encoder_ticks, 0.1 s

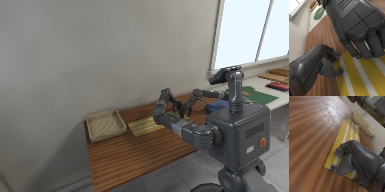R joints 93 39 -75 103 101 -63 -29, 493 -46 17, 1 6 -100, 4 100 6, 38, tips 15 19 124, 21 72 125, 4 71 125, -13 72 122, -27 74 109. L joints 97 10 -74 58 103 -72 -49, 614 -45 16, 0 -2 -100, 3 100 -2, 36, tips 15 -21 125, 21 -72 126, 4 -71 125, -12 -72 122, -27 -74 109. Torso joints 130. Base. Camera -311 699 701, 83 -38 -41, -44 -90 -5
3101,2494,1191,3217,3196,1335,1713,38,15,19,124,21,72,125,4,71,125,-13,72,122,-27,74,109,3146,2165,1209,2704,3223,1230,1489,36,15,-21,125,21,-72,126,4,-71,125,-12,-72,122,-27,-74,109,130,0,0,2048

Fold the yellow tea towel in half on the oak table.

3099,2490,1189,3217,3192,1338,1715,20,15,23,124,21,68,125,4,66,125,-13,67,122,-27,69,109,3142,2170,1212,2707,3225,1232,1484,26,15,-26,125,21,-66,126,4,-66,125,-12,-67,122,-27,-69,109,129,0,0,2048
